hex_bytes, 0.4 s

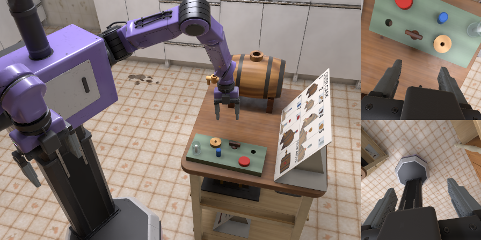R -312 562 478, 0 100 0, -67 0 -74, 94. L 130 954 1032, 5 97 -22, -99 8 15, 68. Base. Camera 1098, -5 68 73, 100 7 0

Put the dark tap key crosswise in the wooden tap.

8008008008008008000009456BAA5670B80294946A800800800
